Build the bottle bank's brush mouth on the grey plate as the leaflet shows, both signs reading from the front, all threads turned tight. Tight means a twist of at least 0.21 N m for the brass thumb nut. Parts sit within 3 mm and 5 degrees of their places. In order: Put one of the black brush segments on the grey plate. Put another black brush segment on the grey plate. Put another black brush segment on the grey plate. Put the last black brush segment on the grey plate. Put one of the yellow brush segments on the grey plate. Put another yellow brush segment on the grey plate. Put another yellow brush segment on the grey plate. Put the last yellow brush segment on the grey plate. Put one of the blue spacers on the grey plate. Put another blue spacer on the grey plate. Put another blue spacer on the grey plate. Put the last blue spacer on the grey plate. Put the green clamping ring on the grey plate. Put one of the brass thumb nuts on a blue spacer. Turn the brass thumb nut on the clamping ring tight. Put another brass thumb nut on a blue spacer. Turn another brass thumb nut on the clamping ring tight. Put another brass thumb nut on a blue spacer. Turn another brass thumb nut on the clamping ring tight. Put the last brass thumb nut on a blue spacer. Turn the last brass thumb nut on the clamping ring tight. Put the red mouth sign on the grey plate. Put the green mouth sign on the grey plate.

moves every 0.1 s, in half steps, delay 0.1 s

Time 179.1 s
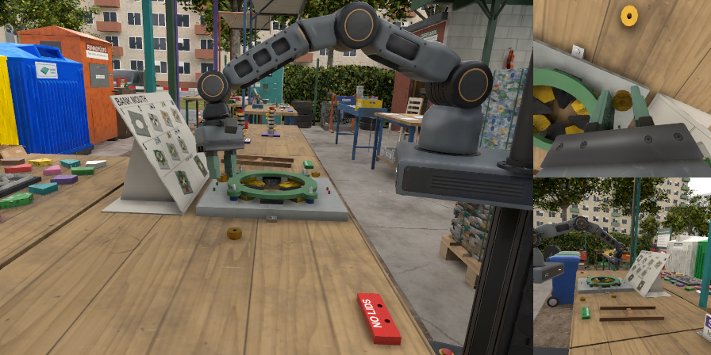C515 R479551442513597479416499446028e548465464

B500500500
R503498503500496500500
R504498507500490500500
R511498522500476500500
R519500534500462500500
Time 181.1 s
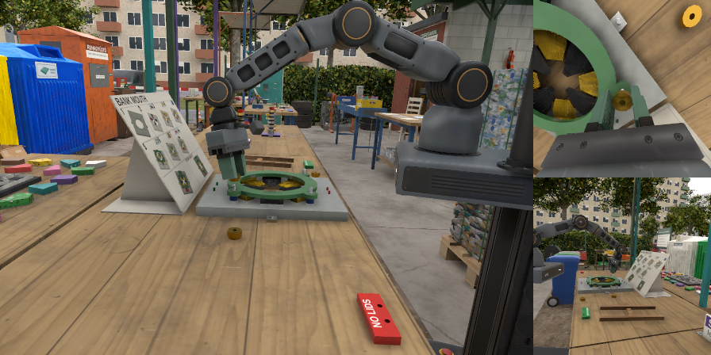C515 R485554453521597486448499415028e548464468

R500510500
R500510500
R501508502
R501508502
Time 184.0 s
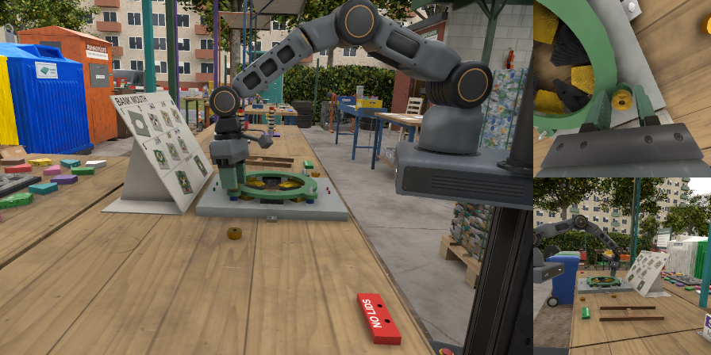C515 R484559453509600497468500405038e550461465

R498500501507482518500
R498500501503480513500
R500500500501480507481
R500502500501488502500
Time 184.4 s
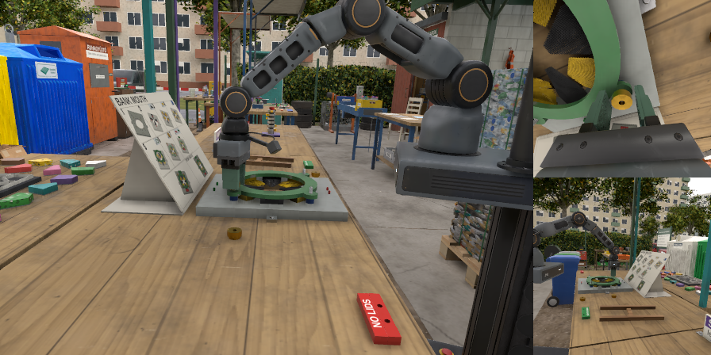C515 R484559453500600500483500402038e551458464

hold
hold
hold
hold
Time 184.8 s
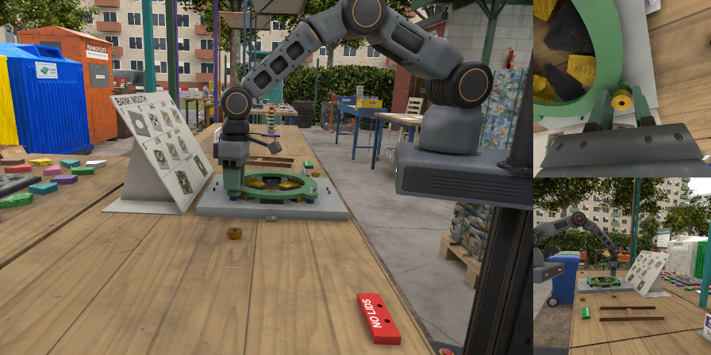C515 R484559453500600500484500401029e551458464

hold
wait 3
R500500500498548501500
R500500500498596501500
R500500500499612498500
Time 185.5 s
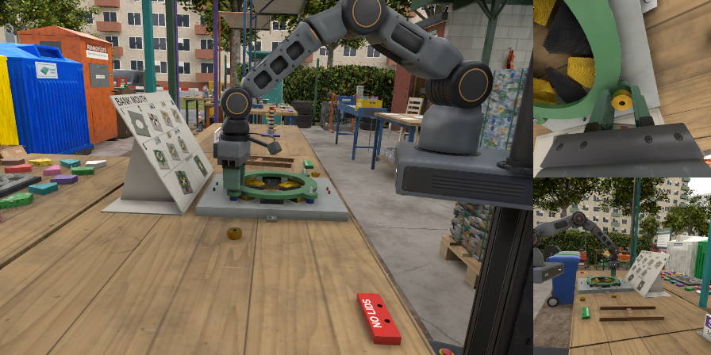C515 R484559453499600501460500408029e551458464

R500500500497614500500
R500500500498614501500
R500500500498614501500
R500500500498614501500
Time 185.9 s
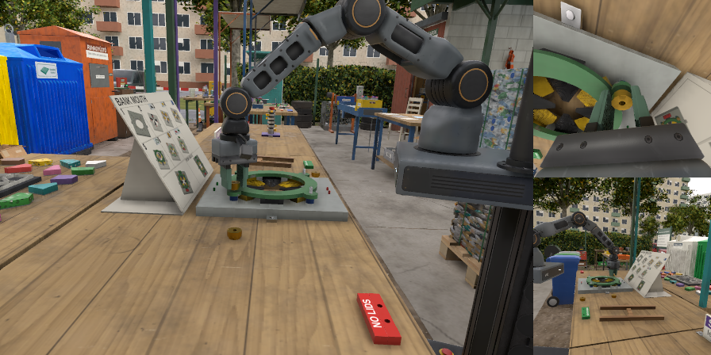C515 R484559453500600501402500482029e551458464

R500500500498614501500
R500500500498614501500
R500500500498614501500
R500500500498614501500
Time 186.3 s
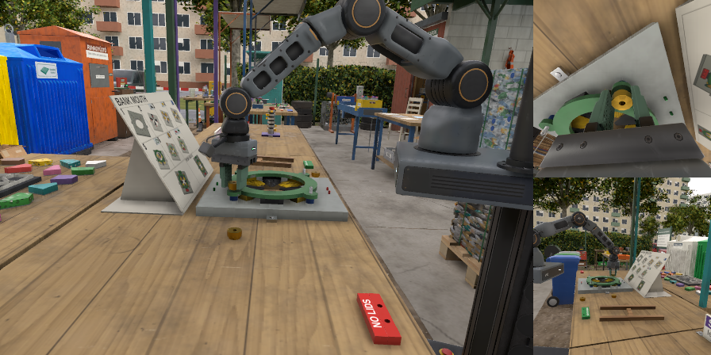C515 R484559453500600501416500554029e551458464

R500500500498614501500
R500500500497614500500
R500500500497614500500
R500500500499614498500
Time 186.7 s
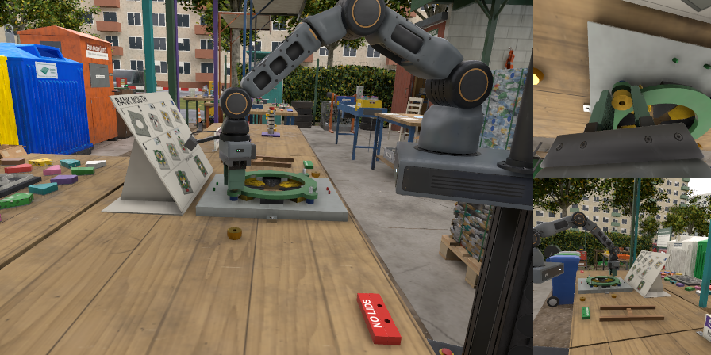C515 R484559453500600500487500599029e551458464

R500500500499614498500
R500500500498614501500
R500500500498614501500
R500500500497614500500
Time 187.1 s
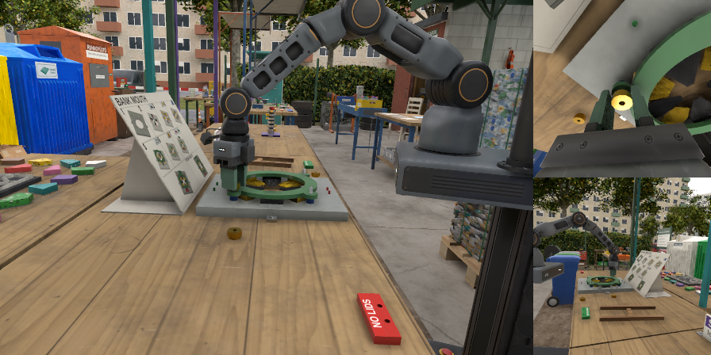C515 R484559453500600500567499574029e551458464

R500500500497614500500
R500500500498614501500
R500500500498614501500
R500500500498612501500
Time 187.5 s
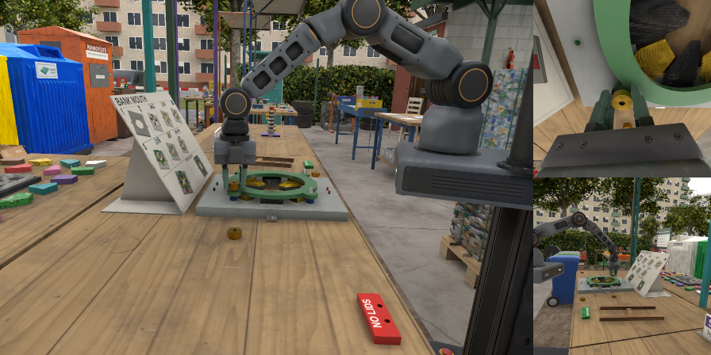C515 R484559453500600500599500485029e551458465

R500500500498614501500
R500500500500614500500
R500500500500606500510
R500500500500566500509
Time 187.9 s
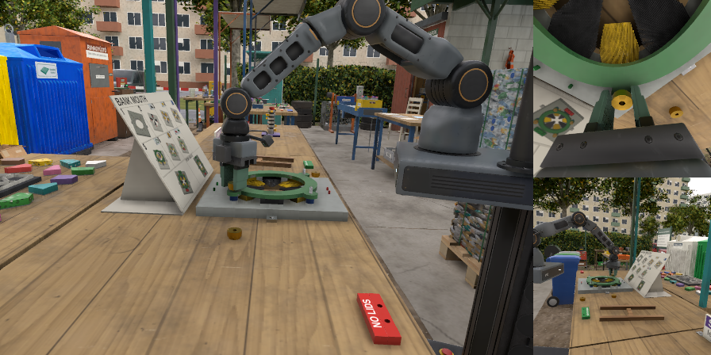C515 R484559453500600500562500422029e551458464

R500500500500522500500
hold
hold
hold
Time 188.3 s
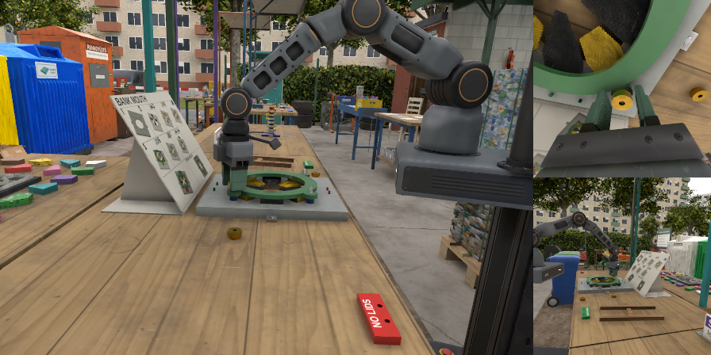C515 R484559453500600500546500411038e551458464

hold
hold
R500500500500452500500
R500500500500404500500
R500500500500390500500
